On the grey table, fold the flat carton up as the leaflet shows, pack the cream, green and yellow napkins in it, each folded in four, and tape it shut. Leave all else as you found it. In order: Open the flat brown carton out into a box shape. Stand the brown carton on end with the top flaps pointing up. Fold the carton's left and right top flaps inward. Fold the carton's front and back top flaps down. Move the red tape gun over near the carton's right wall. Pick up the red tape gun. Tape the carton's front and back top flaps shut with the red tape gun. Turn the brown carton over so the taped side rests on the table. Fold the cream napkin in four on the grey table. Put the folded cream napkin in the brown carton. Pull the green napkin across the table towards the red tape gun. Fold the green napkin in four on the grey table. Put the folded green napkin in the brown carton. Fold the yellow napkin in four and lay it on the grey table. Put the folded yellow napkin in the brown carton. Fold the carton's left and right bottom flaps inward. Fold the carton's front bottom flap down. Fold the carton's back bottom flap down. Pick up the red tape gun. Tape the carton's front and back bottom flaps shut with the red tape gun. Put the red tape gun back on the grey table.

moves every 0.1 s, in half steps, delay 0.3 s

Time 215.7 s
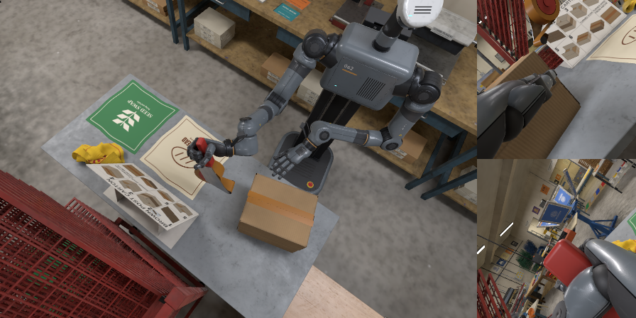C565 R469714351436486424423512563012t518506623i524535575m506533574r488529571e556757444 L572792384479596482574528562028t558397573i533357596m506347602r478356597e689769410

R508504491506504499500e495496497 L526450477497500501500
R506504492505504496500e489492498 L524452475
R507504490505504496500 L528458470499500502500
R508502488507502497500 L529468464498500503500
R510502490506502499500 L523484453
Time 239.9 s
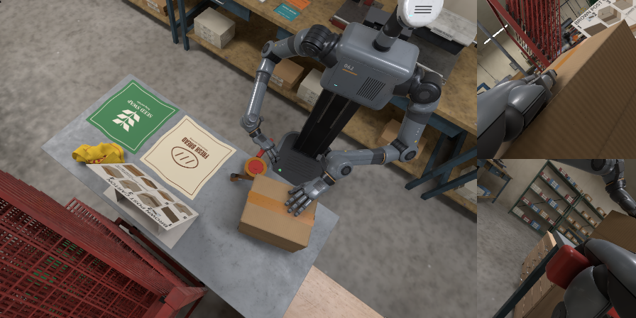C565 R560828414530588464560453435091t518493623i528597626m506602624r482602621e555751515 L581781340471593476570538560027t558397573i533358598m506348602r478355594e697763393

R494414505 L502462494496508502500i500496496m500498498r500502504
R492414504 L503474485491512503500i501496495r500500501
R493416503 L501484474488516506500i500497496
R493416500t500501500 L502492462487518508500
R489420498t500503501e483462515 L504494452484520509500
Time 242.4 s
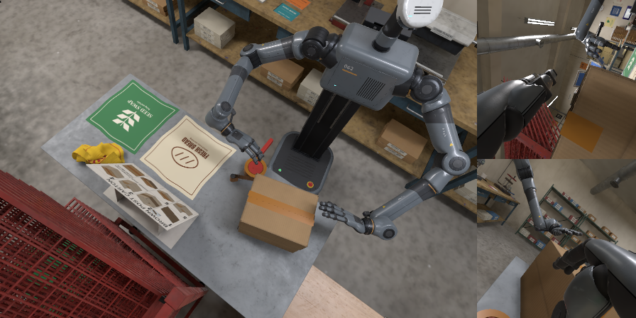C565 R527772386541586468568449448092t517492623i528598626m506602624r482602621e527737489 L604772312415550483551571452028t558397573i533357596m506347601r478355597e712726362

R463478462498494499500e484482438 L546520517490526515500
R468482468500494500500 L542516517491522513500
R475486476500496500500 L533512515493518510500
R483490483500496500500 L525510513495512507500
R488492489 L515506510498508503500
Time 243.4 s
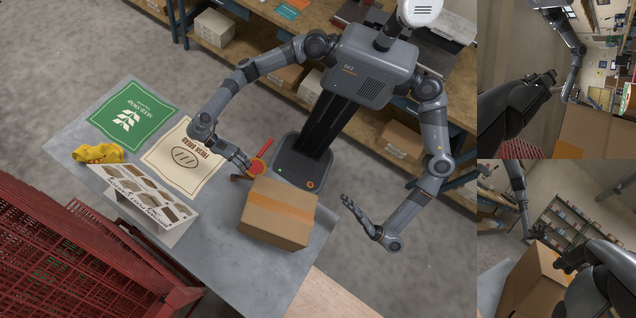C565 R514764373545585472571447454092t517492623i528598626m506602624r482602621e523733467 L619778319406534504522569431028t558397573i533357596m506347602r478355597e704732362

hold
hold
L497500501
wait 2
Li500501501m500501501r500501501
Li499505506m500511510r501505506
Li499505506m500512512r501506506
Li499505506m500512511
Li500503504m500513510r500501501
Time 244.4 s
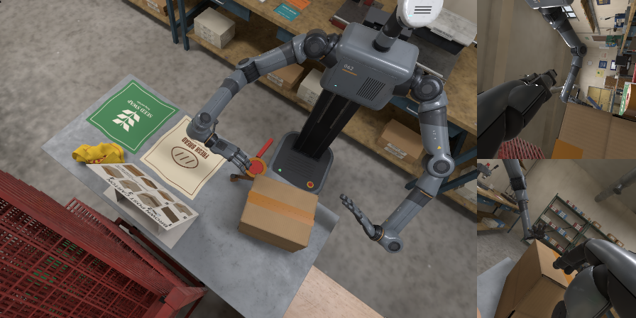C565 R514764373544585472571447454092t517492623i528598626m506602624r482602621e523733467 L619778319406534504522569431027t558397573i533358597m506348602r478356598e704732362

Lm500514509r500502501
Lm500514508
Li500500499m500515507
Lm500515506
Li500498498m500515505
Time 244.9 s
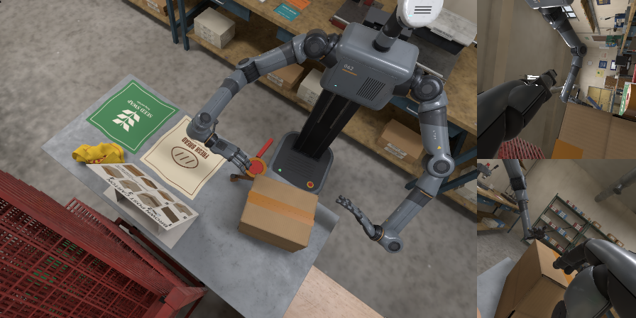C565 R514764373544585472571447454092t517492623i528598626m506602624r482602621e523733467 L619778319406534504522569431013t558397573i532364605m506370620r479362604e704732362

Li500496496m500516504
Lm500516503
Li500498498m500516502
Rt500501501i500505499 Lm500516501
Rt514508502i501511496m500504500r500501500 Lm500516500
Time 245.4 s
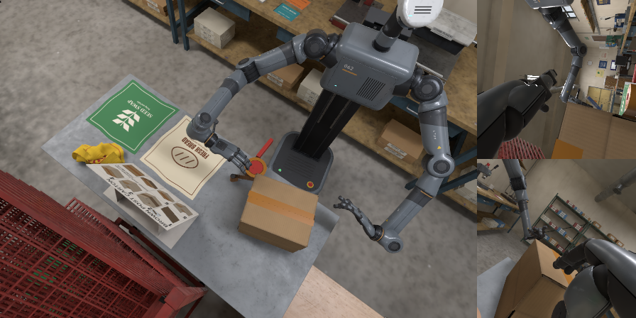C565 R514764373544585472571447454092t517492623i528598626m506602624r482602621e523733467 L619778319406534504522569431002t558397573i532365605m506391629r479363604e704732362

Rt545535497i502522490m500513498r499508498 Lm500516499
Rt558564480i504533480m500532491r499515495 Lm500515498
Rt540584460i503529479m500541481r497532484 Lm500515497
Rt501579455m500530484r497529483 Lm500515496
Rm500517487 Lm500514496
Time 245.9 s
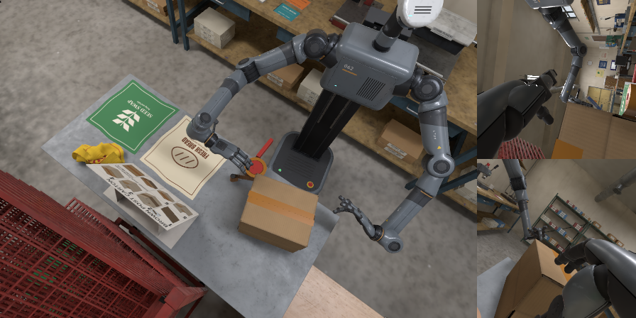C565 R514764373544585472571447454087t548510624i530615619m506611624r482607620e523733467 L619778319406534504522569431000t558397573i532364604m506419630r479363604e704732362

Rt482523487i501505494r499510491 Lm500514495
Rt490506499i500500501m500494505 Lm500513494
Rt493495509i499491509m500448522r502477514 Lm500513493
Rt488487515i497476518m500402499r507422515 Lm500512492
Rt480481515i498480514m500404458r509399476 Lm500512492
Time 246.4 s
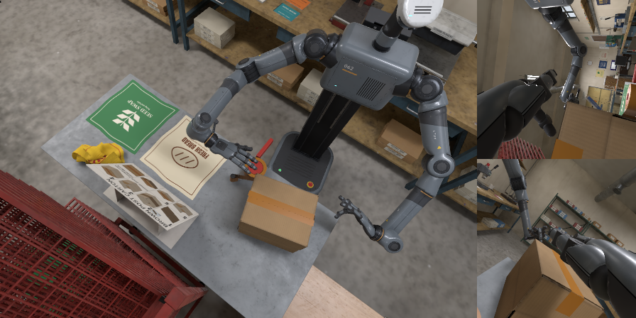C565 R514764373544585472571447454029t564600576i533640599m506650604r479641601e523733467 L619778319406534504522569431000t558397573i532364604m506442623r479363604e704732362

Rt480485510i498483510m500445441r505427442 Lm500511491
Rt485490504i499490505 Lm500507493
Rt493494502 Lm500504494
Rt497496501m500500495 Lm500502495
Rt498498500r500500498 Lm500502495 B501500500
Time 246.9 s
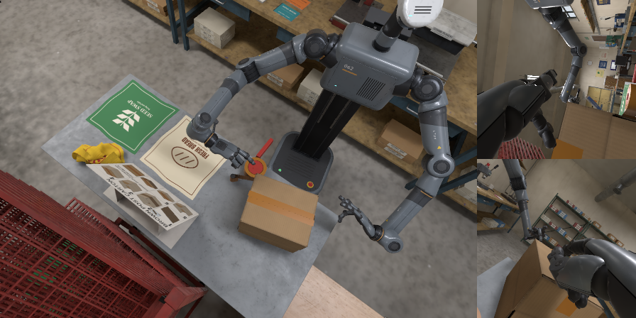C565 R514764373544585472571447454000t543584593i530617617m506541580r487539585e523733467 L619778319406534504522569431000t558397573i532364604m506460612r479363604e704732362

Rt499499500 Lm500501495 B509500500
Lm500501496 B523500500
Lm500500496 B537500501
Lm500500496 B547500501
Lm500500496 B549500501
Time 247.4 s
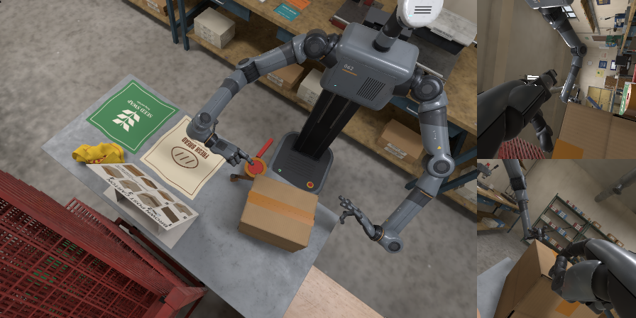C565 R513764372544585471571447454000t535577594i530611620m506540565r487538559e521733463 L618778318406534504522568430000t558397573i532364604m506465602r479363604e702732358

Lm500500495 B545500501
B533500501
B518500501
hold
hold
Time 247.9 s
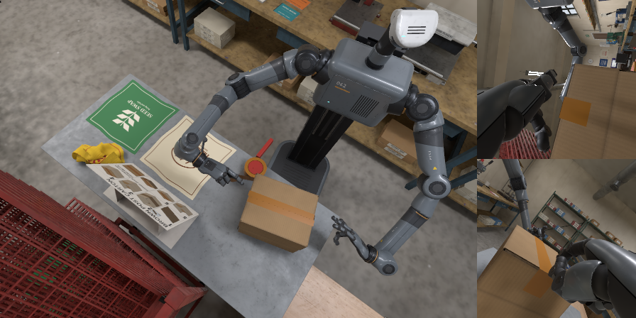C565 R502765348545585472571447454000t535577594i530611620m506540564r487538559e510733442 L607779294406535504523569431000t558397573i532364604m506465595r479363604e692732337

hold
hold
hold
hold
R502508501e500508500 L502508501e500508500
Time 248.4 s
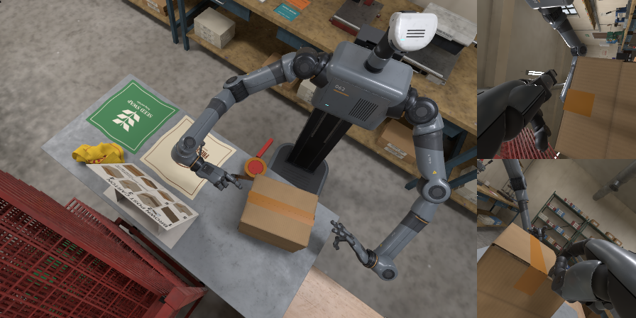C565 R502764347544585472572447454000t535577594i530611620m506540564r487538559e510733441 L607778294406534503522568431000t558397573i532364604m506465594r479363604e692732336

R502520504e500522500 L502520504e500522500
R501536503e500536500 L501536503e500536500
R498548499e501544498 L498548499e494546501
R499552497e502546497 L499552497e492548502
R501544498e501542498 L499546497e496544499
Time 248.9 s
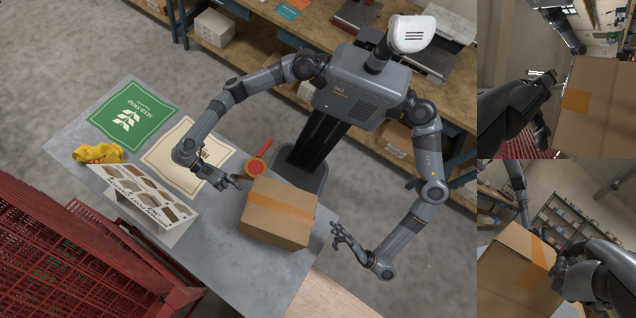C565 R502768347544585472572447454000t535577594i530611620m506540564r487538559e510737441 L607782293406534504522568431000t558397573i532364604m506465594r479363604e691736336

R502542501e500542500 L500542500e500542500
R501540503e500542500 L502540501e503542499
R500542500e500542500 L502540501e502542501
R500538500e500540500 L500538500e503540499
R500540500e500540500 L500540500e500540500
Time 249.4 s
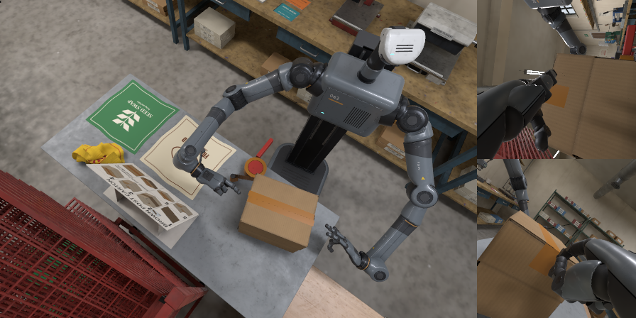C565 R502781347545585472572447454000t535577594i530611620m506540564r487538559e510749440 L606795293406534504522569431000t558397573i532364604m506465594r479363604e690749337

R500538500e500540500 L500540500e500540500
R500536500e500540500 L500536500e503538499
R500528500e496536502 L500528500e509532497
R500514500e498522503 L500514500e508518498
hold
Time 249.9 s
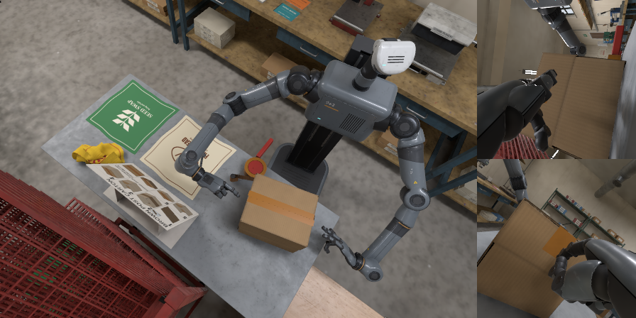C565 R501792347545585472571447454000t535577594i530611620m506540564r487538559e510760440 L606806293406534504522569431000t558397573i532364604m506465594r479363604e690760337

hold
hold
hold
R506504499 L493500503
R511504495498500499500 L487498508
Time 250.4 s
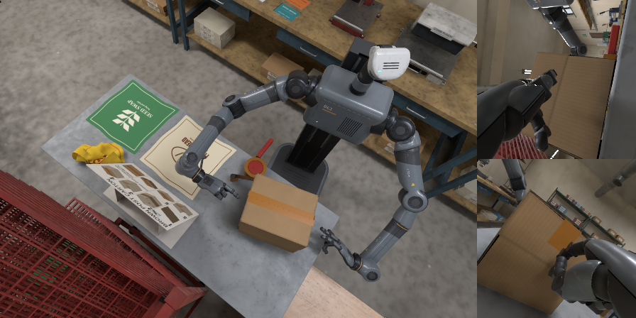C565 R501794347545585472571447454000t535577594i530611620m506540564r487538559e510763441 L606808293406534503523569431000t558397573i532364604m506465594r479363604e692762336

R516504494 L479494512501502503500
R520502492499500497500 L475494515
R523504491499500497500 L470492516
R521504490497500498500 L473492515
R517504493 L478492511502502501500
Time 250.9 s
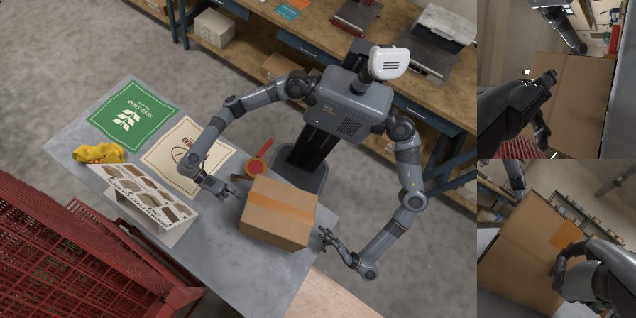C565 R504795346545585471571447454000t535577594i530611620m506540564r487538559e511764441 L603808295406533504521569431000t558397573i532364604m506465594r479363604e691762336

R516502494499500497500 L483496510
R516502494 L483498510
R513502495 L484498509499500502500
R512502496i500499501 L487498505
R509500497 L491500503
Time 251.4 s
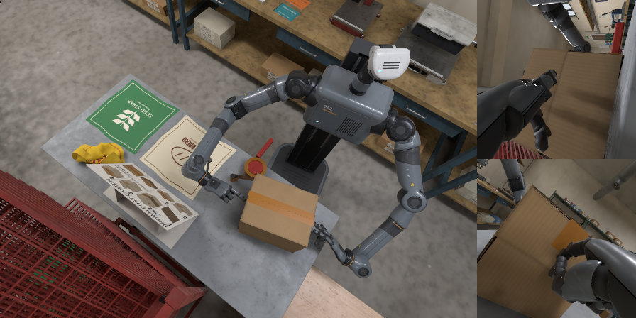C565 R509796344547583470570445455000t535577594i530611620m506540564r487538559e512766441 L597806298406533506520570431000t558397573i532364604m506465594r479363604e691762336

R507500497 L493500503i500498497
R508502496 L493500503i501495495r500500501
R509502497 L493500503r500502503
L493500503i501495495r500503504
L493502503i501496495r501506506
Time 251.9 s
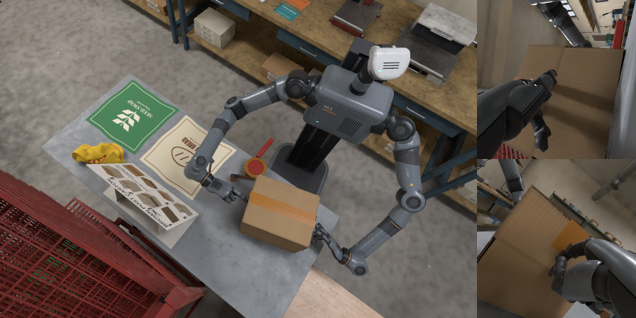C565 R511796343547583470569444455000t535577594i529608622m506540564r487538559e512767442 L594806299405532506519570431000t558397573i532364604m506465594r479363604e690763336

Li500500499
R507504497501498503500i500504498 Li499505505r500501500
Ri501505498 Li499506506r500497496
Ri501506498 Li499505506r500496495
Ri501507497 Li499505505r500497496
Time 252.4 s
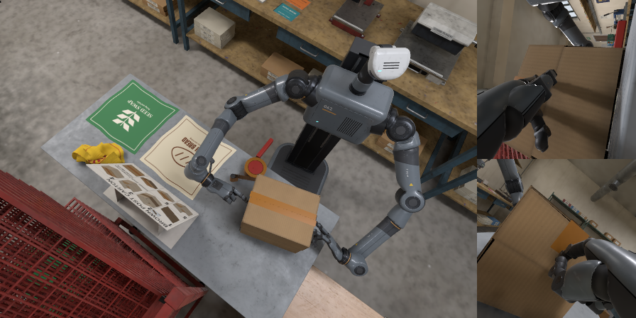C565 R512795343548582470569443455000t535577594i529606622m506540564r487538559e512767441 L594805300405530506518570431000t558397573i533359599m506465594r479363605e689763336

Ri501508497 L493500503i499505505r500500499
Li499508507r500504503
Ri501508497 Lr501506506
Ri501509496 Lr501504505
Lr501504505
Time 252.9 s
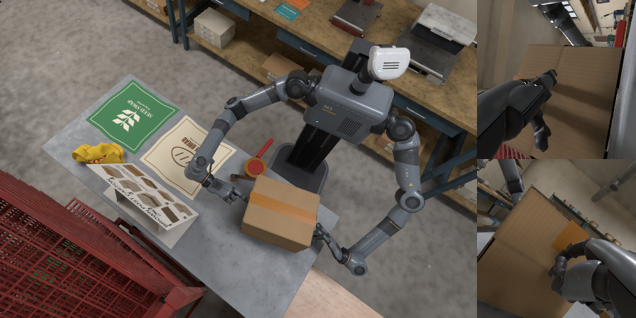C565 R512796342548583470569444455000t535577594i529607621m506540564r487538559e512767441 L594806300405531507518570431000t558397573i533363603m506465594r479361601e689763336

Ri501509496 Lr501505505
Li499504504r500504504
Ri501510496 Li499505505r500503503
Li499506505r500502501
Lr500501500
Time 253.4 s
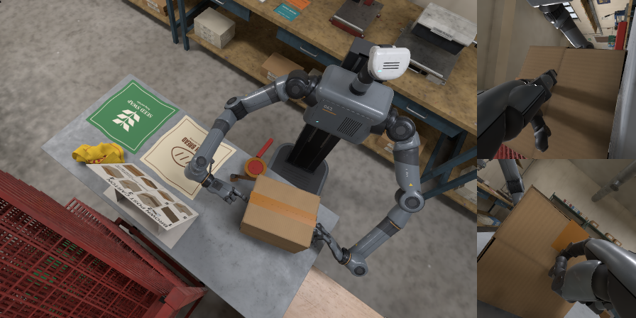C565 R512796343548583470570444455000t535577594i529608621m506540564r487538559e512767441 L595805300405530507517571431000t558397573i532366607m506465594r479364606e689763336

Ri501511496 Lr500498497
R507500497 L489502502
R507494497i501510496 L489496502r500497497
R507486497i501511495 L490488500r500497497
R508482498 L490482500495496497500r500497498
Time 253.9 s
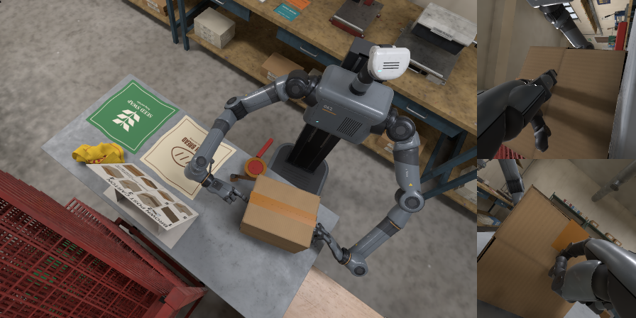C565 R511796343548583470570444455000t535577594i529608621m506540564r487538559e512767441 L594805300405530507517571431000t558397573i532367607m506465594r479364605e689763336

R508480498i501512495 L491478499492496497500r500501502
R508480498 L489474495488496499500r500501502
R508478498i501512495 L487472491483496503500r500503503
R509478497 L486468488477496506500r501505504
R511478498i501512494 L486464485471496507500
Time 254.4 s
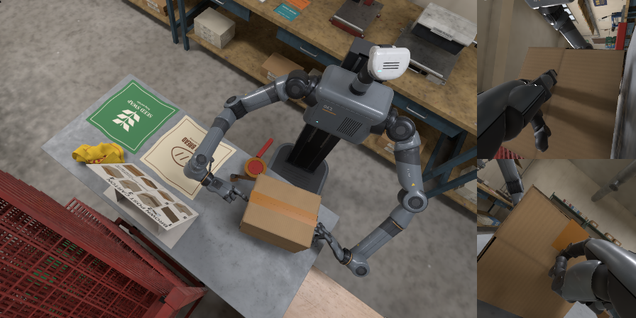C565 R511791343548583470570444455000t535577594i529609621m506540564r487538559e512766442 L594800299405530506516567428000t558397573i532368608m506465594r479362603e691760335

R511480498499500502500i501512494 L485462487468494507500r501505503
R511480498e493490507 L485462487467494509500
R511482498i501512494 L485464487467496509500r500502501
R511484498502500501500 L485466487467496509500r500500501
R509488497 L485470490467494509500r500500502e512476494
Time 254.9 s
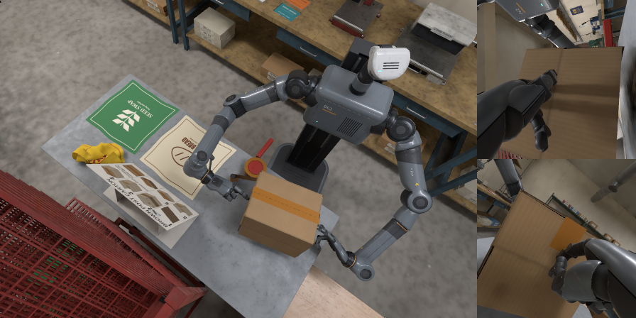C565 R512786343548582469569443455000t535577594i529610621m506540564r487538559e511764443 L593791295402521500510549413000t558397573i532369609m506465594r479365606e692757334

R511492498 L487470491467494509500r500502502e513478495
R511494498 L487472494467494509500r500500501
R511498498 L487476494469494510500r500500499
R511500498 L487478494469494510500r500500499
R511504498 L489480495469494510500r500495495
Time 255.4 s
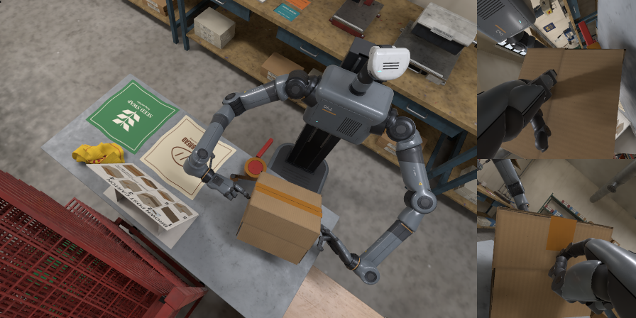C565 R512784343548582470569443455000t535577594i530610621m506540564r487538559e510763444 L592783292401510496506525403000t558397573i532369609m506465594r479364606e693753332

R509508497501500503500 L489484498469494510500r499495495
R511510498 L489486498468494512500r499495495
R511512498 L490486500469494513500r500496495
R511514498 L492486502469494513500r500496495
R510514500 L492486502469494513500r500496495
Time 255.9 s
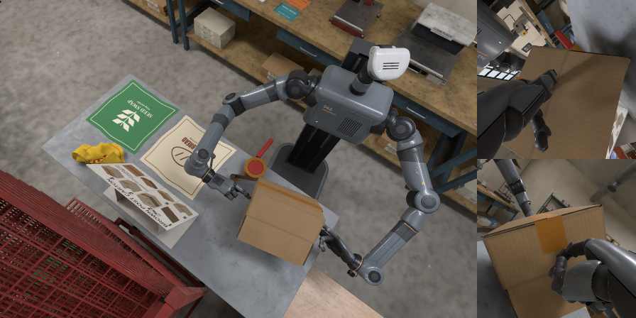C565 R513785343547583469569444455000t535577594i530611620m506540564r487538559e510764445 L592778290400497496504494400000t558397573i532368608m506465594r478359601e694751332

R510512500i501510495 L492488504474494513500
R508508498501502503500 L492490504484494509500
Lr500497496
Ri501508496
L491498503502494504500r500497496
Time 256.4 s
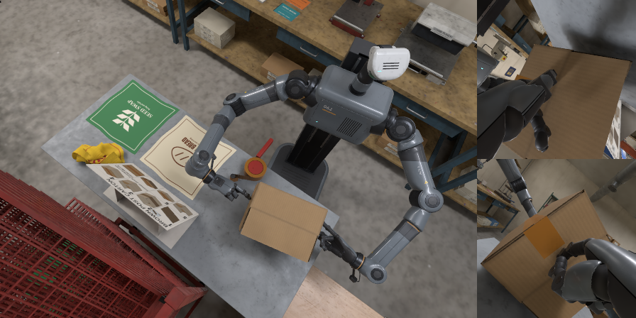C565 R513788343547582469569443454000t535577594i530612620m506540564r487538559e511765445 L593776290401488498506470405000t558397573i532368608m506465594r478356597e697750333

hold
Ri501508497 L491496503
Ri501508497 Lr500498497
Ri501507497 Lr500497496
Lr501505506
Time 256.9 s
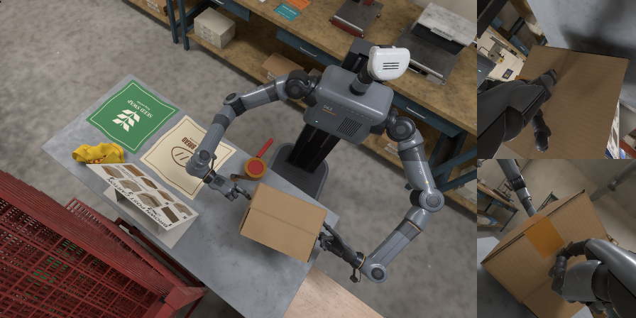C565 R513788343547583469569444454000t535577594i530611620m506540564r487538559e511765445 L592776290401488497506469405000t558397573i532368608m506465594r478354595e697750333

Lr501506507
Lr501508509
Lr501508508
Lr501511510
Lr501512510
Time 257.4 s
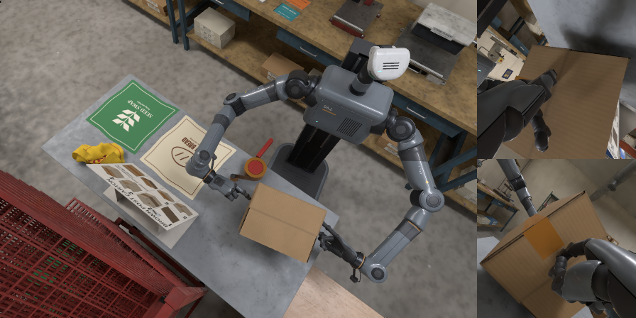C565 R513788343547583469569444454000t535577594i529609621m506540564r487538559e511765445 L592775290401488497507469405000t558397573i532368608m506465594r478358599e697750333

Lr501512510
Ri501510496 L491498503r501512509
Ri501511496
R508498496500498500500 Lr501506504
Ri501514495 Lr500502500
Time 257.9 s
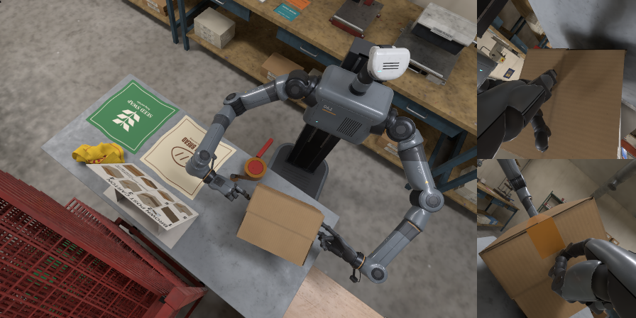C565 R513788344547583469569444454000t535577594i529606621m506540564r487538559e511765445 L592775290401487498506470405000t558397573i531372611m506465594r479367608e697750333

Ri502515494 Lr500498497
Lr500498497
Ri502517492 Lr500500499
Lr500503503
R508498498i502514493 Lr501505506
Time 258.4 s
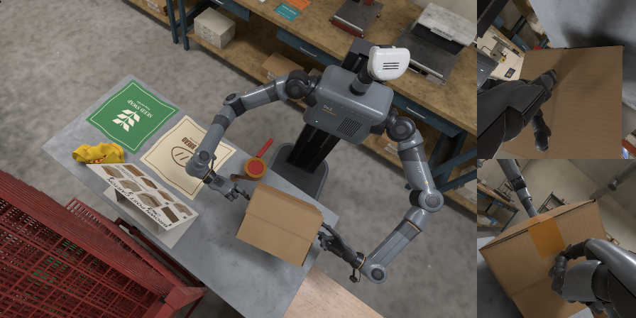C565 R513788343547583469569444454000t535577594i529607622m506540564r487538559e511765445 L593775290401487498506471405000t558397573i532371610m506465594r479366606e697750333

Lr501505505
Lr501506506
Ri502515493 Lr501510508
L489498502499492502500r501512509
Ri502515492 L491492503489492505500i500501501r501509506
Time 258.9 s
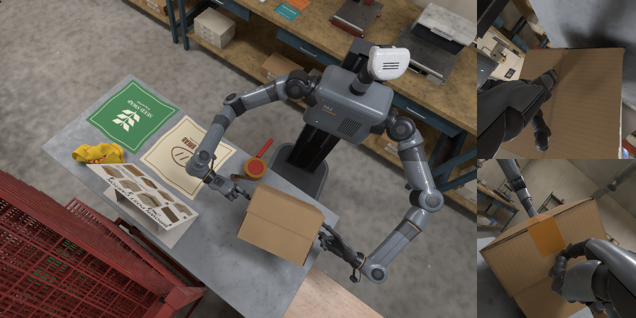C565 R513788343547583469569444454000t535577594i529608621m506540564r487538559e511765445 L593775290401487498506470405000t558397573i532371610m506465594r479365607e697750333

R511496498i502516492 L491482506476492510500r501505503
L492476509469492513500r500501500
R511494498i502516492 L493474510469492513500r500501500
R512498496i502515492 L493478510469492513500r500503501e526490508
R511504498501500503500i502515492 L494484513468492514500r501506504e524492507
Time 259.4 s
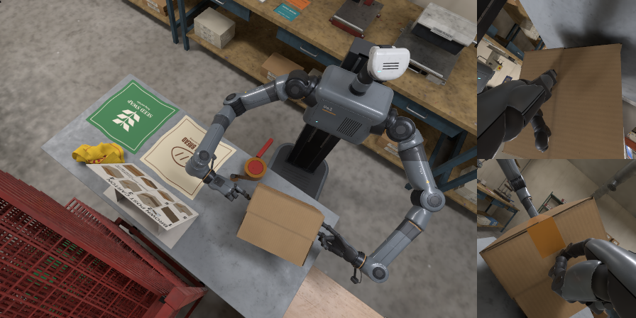C565 R513788344547583469569444454000t535577594i529610621m506540564r487538559e511765445 L593772291402481501507458410000t558397573i532371611m506465594r479366607e699749333

R511508498i502514492 L495486514470494516500r501509507
R511508498 L494486515470494516500
R511508498i501513493 L495486514470492516500r501508507
R511508498i501513494 L496488517470492516500
R511506498500500500500 L498488518470492518500r501508506
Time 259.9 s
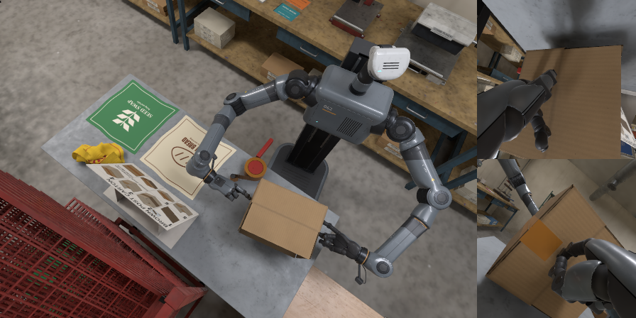C565 R514789344547583469569444454000t535577594i530611619m506540564r487538559e511766446 L595768294405472509512435425000t558397573i532371610m506465594r479366607e704747335

R512506496 L498488520470494518500r501510507
R514506497501500503500 L498488520470494518500r501511508
R513506499501500503500 L498490520470494518500r501512508
R513504499i501512495 L497490522470494518500
R511504498 L497490522472494520500
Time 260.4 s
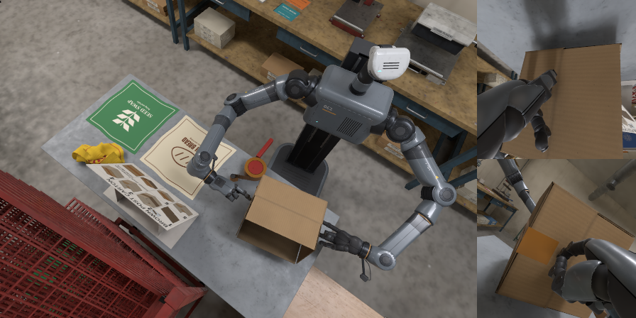C565 R514791344547582469568443453000t535577594i530611620m506540564r487538559e512766446 L596766298408465518519420444000t558397573i532371611m506465594r479367608e709747337

R512504496 L499492523472494520500r501508505
R514504497 L499492523471494521500r501506504
R514506497 L500494524471494521500r500503502
R513508499 L499498526471496521500r500501500
R511510498i502514493 L499502526471496521500r500500499e517518521
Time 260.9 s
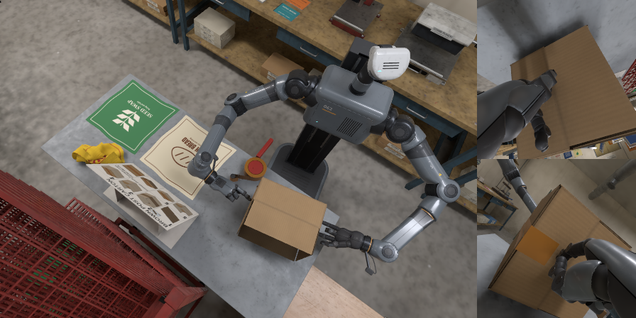C565 R515793344547583469568444453000t535577594i529609621m506540564r487538559e512767447 L599765303412462530530409471000t558397573i532372611m506465594r480370610e715748342

R511512498501500503500 L499504526472496522500r500500501
R511514498i502514493 L501508527472498522500
R511516498 L501512530472500522500r501505505
R511518498 L501516530474500521500r501509507
R512520496i501513493 L500518529474500521500r501509506
